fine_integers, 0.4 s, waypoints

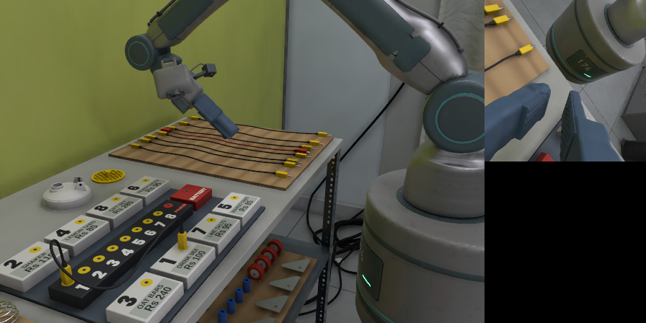R 439 -168 997, -72 24 -65, -8 90 42, 18. Base. Camera 395 750 1283, 2 -93 -36, -100 -2 0
43912,-16818,99718,3162,-23015,-4676,1756,0,0,0

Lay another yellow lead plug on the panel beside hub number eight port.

39112,-23233,97275,-2199,-20954,-4192,1756,18,45,0
